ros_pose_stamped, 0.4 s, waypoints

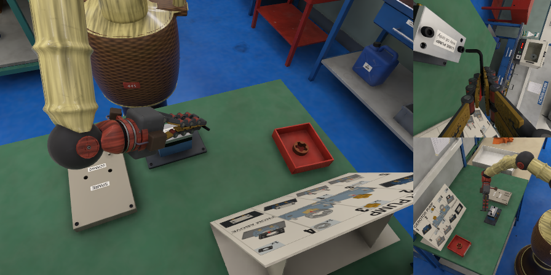R 556 205 142, -50 73 -46, -42 26 87, 5. Base. Camera 953 166 619, -59 11 -80, 11 99 5
pose: {position: {x: 0.5557, y: 0.2046, z: 0.1423}, orientation: {x: 0.335, y: -0.787, z: -0.509, w: 0.101}}
gripper: {position: 0.0049}
base: {forward: 0.0000, left: 0.0000, turn_left: 0.000}

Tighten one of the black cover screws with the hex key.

pose: {position: {x: 0.5579, y: 0.2064, z: 0.1323}, orientation: {x: 0.336, y: -0.778, z: -0.520, w: 0.106}}
gripper: {position: 0.0000}
base: {forward: 0.0001, left: 0.0000, turn_left: 0.000}
